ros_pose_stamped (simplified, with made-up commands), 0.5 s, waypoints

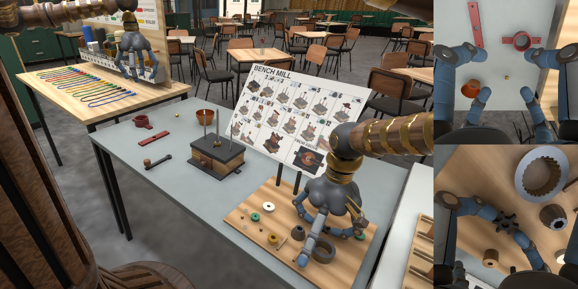R 462 -429 793, 0 0 -100, -6 100 0, 45, tips 0 -32 163, 146 0 158, 0 32 163, -146 0 158. L 500 460 1049, 0 0 -100, -71 71 0, 88, tips 0 54 179, 54 0 179, 0 -54 179, -53 0 179. Base. Camera -72 -517 1343, 64 57 -52, 67 -74 0
right_pose: {position: {x: 0.4623, y: -0.4291, z: 0.7930}, orientation: {x: 0.030, y: -1.000, z: 0.001, w: 0.002}}
right_gripper: {position: 0.0447}
right_thumb: {thumb_x: 0.0000, thumb_y: -0.0319, thumb_z: 0.1628}
right_index: {index_x: 0.1460, index_y: 0.0001, index_z: 0.1576}
right_middle: {middle_x: -0.0001, middle_y: 0.0324, middle_z: 0.1628}
right_ring: {ring_x: -0.1459, ring_y: 0.0000, ring_z: 0.1576}
left_pose: {position: {x: 0.5000, y: 0.4597, z: 1.0492}, orientation: {x: -0.382, y: 0.924, z: 0.000, w: 0.001}}
left_gripper: {position: 0.0883}
left_thumb: {thumb_x: 0.0000, thumb_y: 0.0538, thumb_z: 0.1788}
left_index: {index_x: 0.0535, index_y: 0.0000, index_z: 0.1790}
left_middle: {middle_x: 0.0000, middle_y: -0.0541, middle_z: 0.1792}
left_ring: {ring_x: -0.0532, ring_y: 0.0004, ring_z: 0.1790}
base: {forward: 0.0000, left: 0.0000, turn_left: 0.000}

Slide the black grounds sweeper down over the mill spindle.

right_pose: {position: {x: 0.4623, y: -0.4292, z: 0.7932}, orientation: {x: 0.030, y: -1.000, z: 0.001, w: 0.002}}
right_gripper: {position: 0.0267}
right_thumb: {thumb_x: 0.0000, thumb_y: -0.0231, thumb_z: 0.1632}
right_index: {index_x: 0.1461, index_y: 0.0001, index_z: 0.1579}
right_middle: {middle_x: -0.0001, middle_y: 0.0230, middle_z: 0.1629}
right_ring: {ring_x: -0.1460, ring_y: 0.0000, ring_z: 0.1575}
left_pose: {position: {x: 0.4999, y: 0.4595, z: 1.0493}, orientation: {x: -0.382, y: 0.924, z: 0.000, w: 0.001}}
left_gripper: {position: 0.0881}
left_thumb: {thumb_x: 0.0000, thumb_y: 0.0539, thumb_z: 0.1788}
left_index: {index_x: 0.0534, index_y: 0.0000, index_z: 0.1790}
left_middle: {middle_x: 0.0000, middle_y: -0.0538, middle_z: 0.1791}
left_ring: {ring_x: -0.0535, ring_y: 0.0004, ring_z: 0.1790}
base: {forward: 0.0001, left: 0.0001, turn_left: 0.000}
